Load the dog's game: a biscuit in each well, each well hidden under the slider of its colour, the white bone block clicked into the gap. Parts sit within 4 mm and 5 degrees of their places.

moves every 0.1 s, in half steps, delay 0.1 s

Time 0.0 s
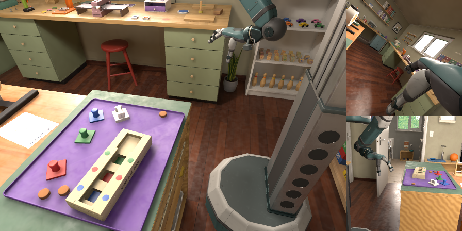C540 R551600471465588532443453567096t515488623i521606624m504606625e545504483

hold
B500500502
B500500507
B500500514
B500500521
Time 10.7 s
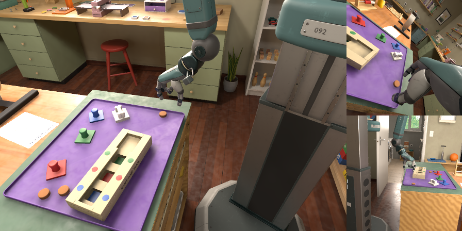C540 R495617409500600500416500554038t515510624i515583625m506544574e515477402

R471582548500506500500
R485580524
R496560508
R501532502501500502500
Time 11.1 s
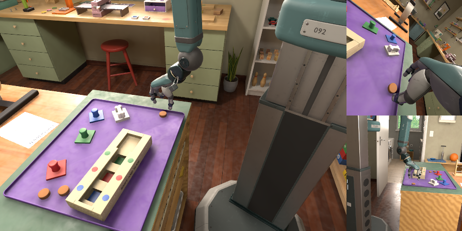C540 R490632418501600499418501557038t515510624i515583625m506544574e514492406

R503510500
hold
hold
R502510499t500508500i500494500
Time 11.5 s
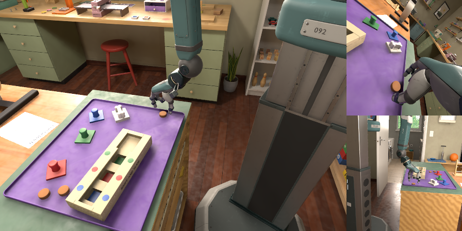C540 R490635418500600500418500557038t515510624i515583625m506544574e514494406

R502522499t500514500i500488500
R502528499i500488500
R502524499t500510500i500488500
R502516499t500509500i500490500
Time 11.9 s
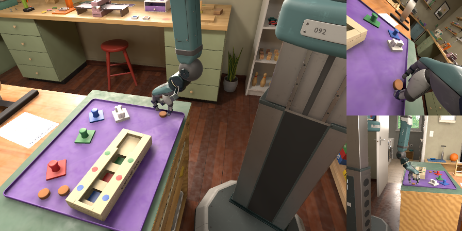C540 R490640418500600500418500557018t515524624i515570625m506544574e514499406

Rt500504500i500495500
Rt500499500
Rt501502499i501495499m500500499
Rt501505498i501492498m500500497
Ri501493498
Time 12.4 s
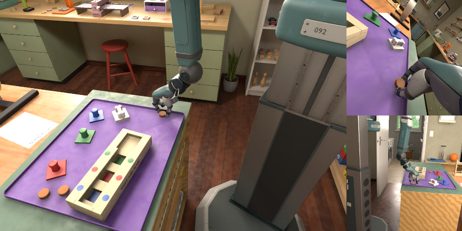C540 R490640418500600500418500557013t515526624i515566626m506544573e514499406

R502500499t500506499i501492498m500500497
R500478497m500500497
R496454491500498500500i501495499m500500497
R482440466500490500500t500504499i500497499m500500497
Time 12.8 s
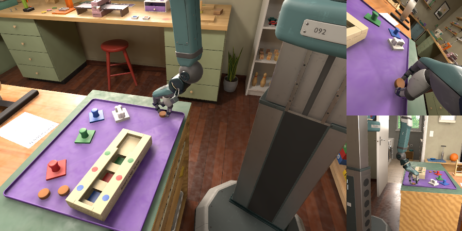C540 R490637418500600500418500557013t515526624i515565625m506544570e514495406

R470442438500482500500
R457458414500476500500
R450478405500472500500
R448492399499472498500
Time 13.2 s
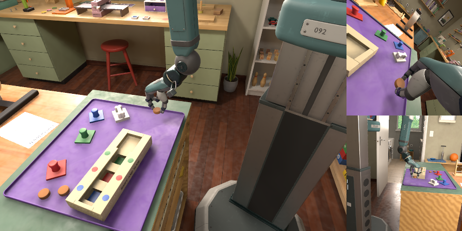C540 R482627402500600501409500542013t515526624i515566625m506544567e508486394

R447498397499472498500t500505499i501495499
R448500396500472500500t500506499i501494499
R448500396498472501500t500505499i501495499m500500499
R449500398498474501500t500506499
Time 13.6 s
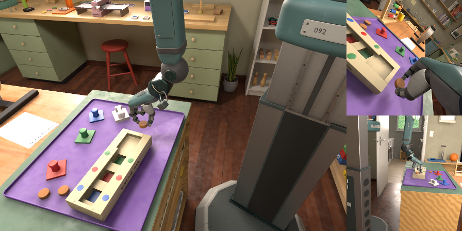C540 R471626381500600500403500523013t515526624i515565625m506544567e502486377

R453500402498476501500i500494499
R457502412498478501500m500500499
R463506422500482500500i501493499
R472512441500486500500t500504499i501495499
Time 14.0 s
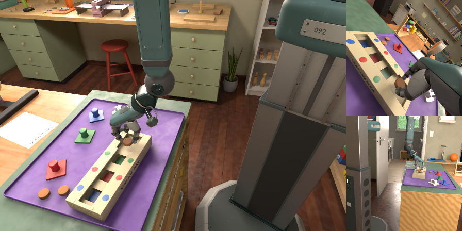C540 R462627363500600500400500507013t515526624i515565626m507544566e500487364

R480516457498492501500i501496499m500500501
R490512477498496501500
Rm500500502
hold
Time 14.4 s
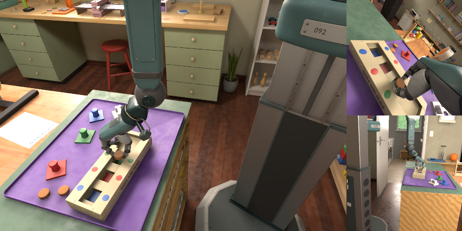C540 R460629357500600500400500503013t515526624i515566625m507544566e500489360

hold
R499498498t500502500i500498500
R496496498t500499500i500499500m500500499
R480488490497500500500t500498500i500502500
R456482478t500496500i500504500
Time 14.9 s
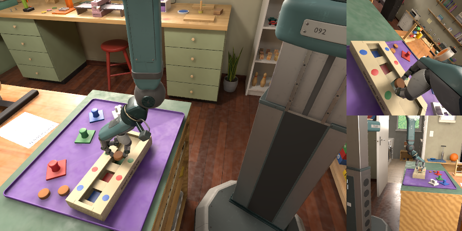C540 R459629357500600500400500503015t515525624i515566626m507544567e500488359

R425484464494500499500t500490500i500512500m500500502
R399490451493500500500t500486500i500516500m500499503
R389496444493498500500t500489500m500500506
R388500442
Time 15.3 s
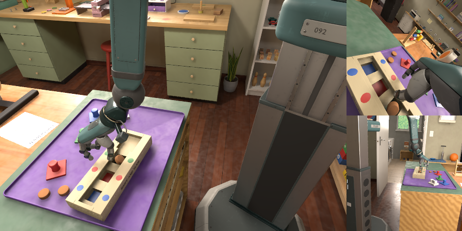C540 R442626348500600495400500503032t515514624i515580626m507543569e499491354

R389502444496498501500m500501504
R395504449494500502500
R408514452494500502500
R425524462496500501500
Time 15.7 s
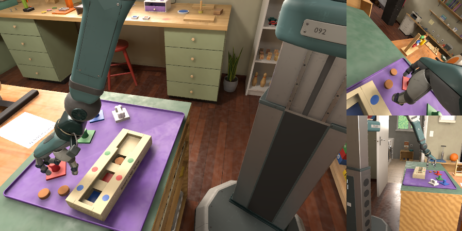C540 R419627337500600492400501502038t515510624i515584626m507544574e499506349

R451534475497502502500
R475538487497502502500
R492528496
hold
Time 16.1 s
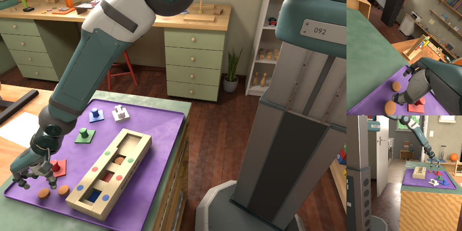C540 R410634332500599489400501503038t515510624i515584626m507544574e502521348

hold
hold
R501512502497504500500t501507500i500495500
R502522503493508500500t501513500i500489500
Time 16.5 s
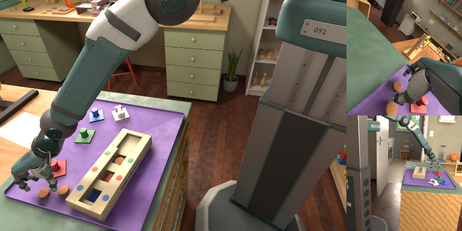C540 R410634332500599489400500503038t515510624i515584626m507544574e502522348

R502528503493510500500t500512500i500489500
R502524503493510500500t500510500i500487500
R501514502496506501500t500509500i500488500
Rt500508500i500493499
